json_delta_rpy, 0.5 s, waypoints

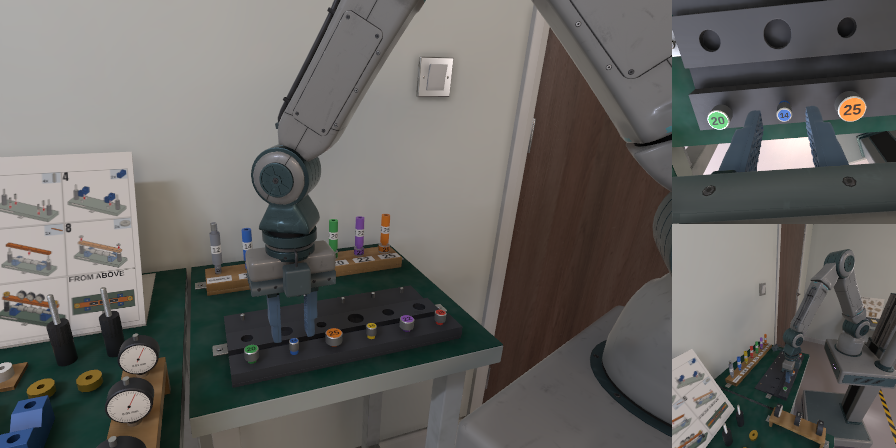R 429 238 56, -1 0 -100, -30 -95 0, 36. Base. Camera 12 471 392, 76 -55 -35, -59 -81 1

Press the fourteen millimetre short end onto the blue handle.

{"arm": {"position": {"x": -0.5, "y": 0.1, "z": -21.6}, "rotation": {"roll": 0.2, "pitch": -0.4, "yaw": 0.4}}}
